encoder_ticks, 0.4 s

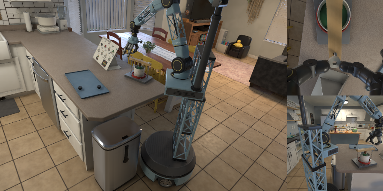R joints 39 22 0 109 3 49 -102, 538 -368 253, 3 4 -100, 49 87 5, 18, tips 0 -23 158, 30 104 172, 0 18 161, -30 104 172. Torso joints 628. Base. Camera 248 1515 923, 6 -85 -52, -99 -13 10
2493,2295,2053,3287,2086,2610,891,18,0,-23,158,30,104,172,0,18,161,-30,104,172,628,0,0,2048

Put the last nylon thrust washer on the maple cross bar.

2517,2309,2068,3291,2125,2599,855,3,0,-20,157,30,106,171,0,14,159,-30,106,171,628,0,0,2048
